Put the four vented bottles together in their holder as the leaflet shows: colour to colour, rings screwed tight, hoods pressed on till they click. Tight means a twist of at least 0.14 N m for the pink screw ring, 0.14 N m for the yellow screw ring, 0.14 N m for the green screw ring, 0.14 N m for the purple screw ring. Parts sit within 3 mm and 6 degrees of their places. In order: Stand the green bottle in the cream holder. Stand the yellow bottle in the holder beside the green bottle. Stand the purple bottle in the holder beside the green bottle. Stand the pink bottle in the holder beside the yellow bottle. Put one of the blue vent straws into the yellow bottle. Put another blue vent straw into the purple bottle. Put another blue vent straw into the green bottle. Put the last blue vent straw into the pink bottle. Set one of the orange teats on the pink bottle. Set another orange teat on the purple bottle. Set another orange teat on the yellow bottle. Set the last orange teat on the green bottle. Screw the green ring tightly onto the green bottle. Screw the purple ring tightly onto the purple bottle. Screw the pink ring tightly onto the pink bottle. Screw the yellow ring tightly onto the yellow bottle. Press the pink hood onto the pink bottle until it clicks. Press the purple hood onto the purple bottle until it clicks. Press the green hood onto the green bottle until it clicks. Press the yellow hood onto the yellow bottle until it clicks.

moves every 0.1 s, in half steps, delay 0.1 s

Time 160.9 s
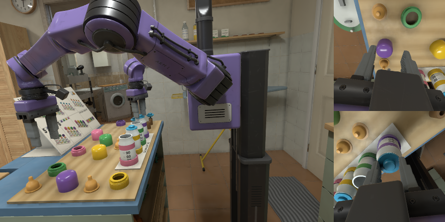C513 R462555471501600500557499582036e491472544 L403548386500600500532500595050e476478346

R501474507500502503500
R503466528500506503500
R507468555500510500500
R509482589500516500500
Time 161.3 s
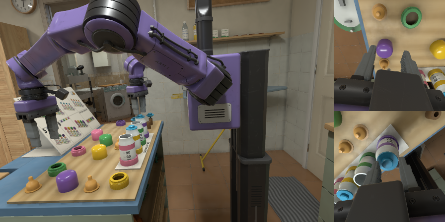C513 R462551473499600500559500581036e493471546 L403548386500600500532500595050e476478346

R512500612501520499505
R513518625501522499500
R515528626501524499500
R515532626501524499500
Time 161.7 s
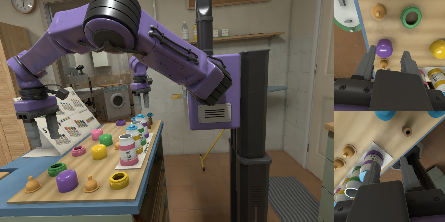C513 R464551492500600500568500574041e506475559 L403548386500600500532500595050e476478346

R516532625503524500500
R516530619503522500500e590602569
R515528609503520500503e580626559
R511524585501516499500e563614542
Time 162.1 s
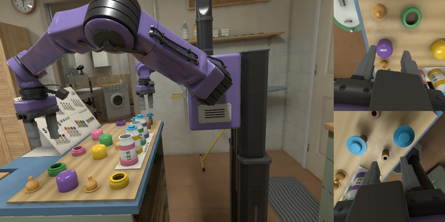C513 R467557514500600499577501564041e522488573 L403548386500600500532500595050e476478346

R508518559e541584522
R503508531503506500500
R501502513504502499503
R500500503503502500495
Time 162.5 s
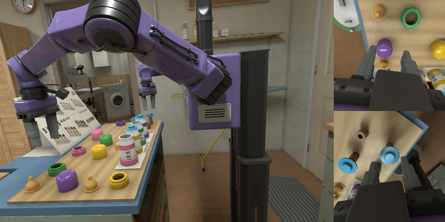C513 R468559523500600499581501559044e532506578 L403548386500600500532500595050e476478346

hold
hold
hold
hold
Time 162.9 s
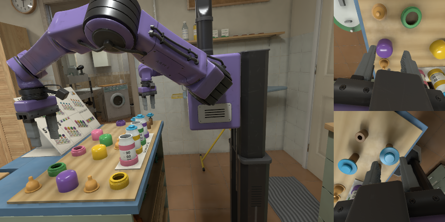C513 R468559524500600500581500558039e532506578 L403548386500600500532500595050e475478346

hold
R500506500
R501514501
R501528501
R501538501
R500538500
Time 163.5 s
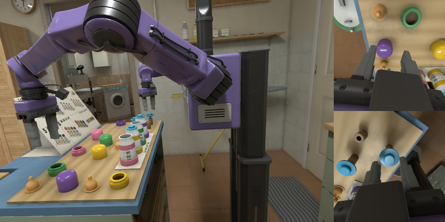C513 R468562524500600500581500558039e532507579 L403548386500600500532500595050e476478346

R500528500
hold
hold
R500500500
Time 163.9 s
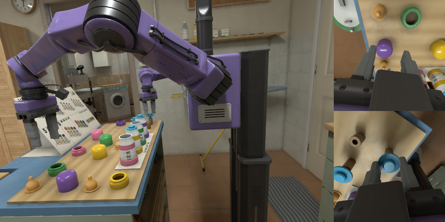C513 R468567524500600500581500558039e531507579 L403548386500600500532500595050e476478346

R500500500500500500461
hold
hold
hold
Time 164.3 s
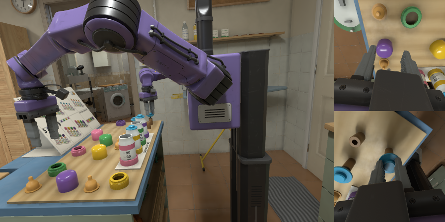C513 R468567524500600500581500558022e531507579 L403548386500600500532500595050e476478346

R500498500
R500486500
R500468500
R500436500
R500410497
R497392480e480456491
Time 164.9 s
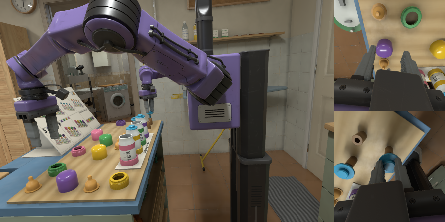C513 R468560524500600500581500558022e532506578 L403548386500600500532500595050e476478346

R496394459
R494410425
R489430398
R488452377
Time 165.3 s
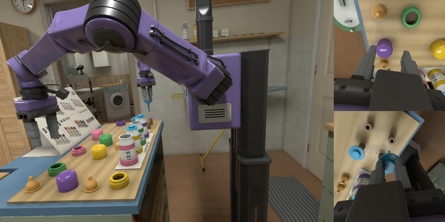C513 R467544518500600500581500558022e527497576 L403548386500600500532500595050e476478346

R485466368
R487476364
R487480364
R488482363
